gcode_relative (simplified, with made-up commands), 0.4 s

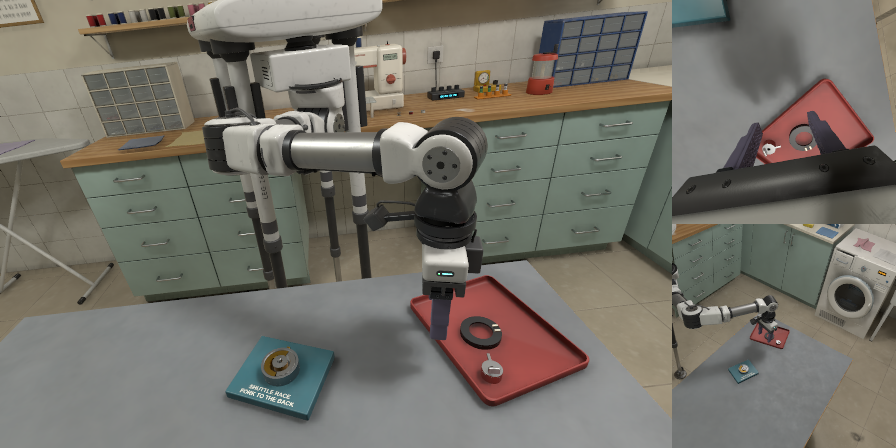R 805 -76 919, -1 -1 -100, -80 59 0, 64. Camera 1094 -327 1275, -81 32 -49, 42 90 -10

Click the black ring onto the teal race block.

G91 G1 X13.4 Y53.8 Z-9.8 A-0.1 B-0.2 C8.4 S63.9
